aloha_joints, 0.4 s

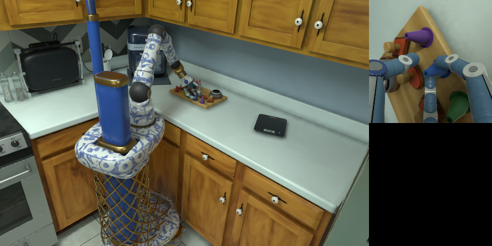R joints -6 36 -5 105 -49 54 -50, 515 -143 58, -1 -65 -76, 4 75 -65, 25, tips 0 -26 146, 15 8 147, -16 9 147. Torso joints 579. Base. Camera -1049 -700 795, 81 32 -50, 40 -92 4
[-0.110, 0.629, -0.083, 1.833, -0.861, 0.947, -0.869, 0.17, 0.000, -0.026, 0.146, 0.015, 0.008, 0.147, -0.016, 0.009, 0.147, 0.579, 0.000, 0.000, 0.000]

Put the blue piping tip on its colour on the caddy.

[-0.110, 0.629, -0.083, 1.832, -0.862, 0.945, -0.869, 0.20, 0.000, -0.026, 0.146, 0.018, 0.009, 0.147, -0.018, 0.011, 0.147, 0.579, 0.000, 0.000, 0.000]
